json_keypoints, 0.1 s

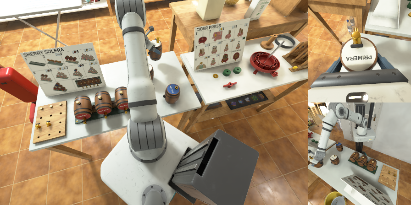R 438 -589 149, -25 -60 -76, -93 38 1, 98. Base. Head -55 61. Camera -34 96 833, 28 -40 -88, -82 -57 0
{"arm": {"points": [468.5, -517.2, 240.3, 492.8, -611.0, 148.3, 383.9, -566.8, 149.5]}, "base": [0.0, 0.0, 0.000], "head": [-0.960, 1.064]}

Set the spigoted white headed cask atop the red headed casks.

{"arm": {"points": [465.7, -516.5, 241.9, 485.6, -608.7, 150.2, 386.0, -568.2, 151.0]}, "base": [-25.1, 0.0, 0.000]}
